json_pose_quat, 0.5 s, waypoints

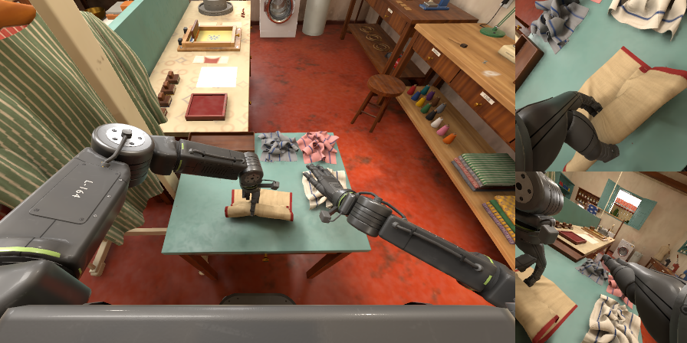R 431 -167 956, 23 29 -93, 96 8 26, 24, tips 47 87 63, 22 120 81, 4 127 89, -14 121 82, -34 104 70. L 431 14 851, -58 8 -81, -80 10 59, 52, tips 13 -7 104, 20 -72 105, 5 -72 105, -9 -36 47, -18 -35 43. Base. Head 0 54. Camera 126 -1 1500, 58 0 -82, 0 -100 0
{"right": {"position": [0.431, -0.167, 0.956], "rotation": [0.013, -0.651, -0.735, -0.188], "gripper": 0.024, "thumb": [0.047, 0.087, 0.063], "index": [0.022, 0.120, 0.081], "middle": [0.004, 0.127, 0.089], "ring": [-0.014, 0.121, 0.082], "little": [-0.034, 0.104, 0.070]}, "left": {"position": [0.431, 0.014, 0.851], "rotation": [0.203, 0.630, -0.712, -0.233], "gripper": 0.052, "thumb": [0.013, -0.007, 0.104], "index": [0.020, -0.072, 0.105], "middle": [0.005, -0.072, 0.105], "ring": [-0.009, -0.036, 0.047], "little": [-0.018, -0.035, 0.043]}, "base": [0.000, 0.000, 0.000], "head": [0.000, 0.950]}

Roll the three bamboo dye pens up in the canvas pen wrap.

{"right": {"thumb": [0.046, 0.087, 0.063], "index": [0.022, 0.121, 0.081], "middle": [0.004, 0.129, 0.085], "ring": [-0.015, 0.121, 0.082], "little": [-0.033, 0.104, 0.070]}, "left": {"position": [0.422, 0.015, 0.849], "rotation": [0.115, 0.652, -0.738, -0.131], "gripper": 0.038, "thumb": [0.013, -0.021, 0.103], "index": [0.019, -0.066, 0.105], "middle": [0.005, -0.065, 0.104], "little": [-0.018, -0.034, 0.043]}, "head": [0.002, 0.950]}
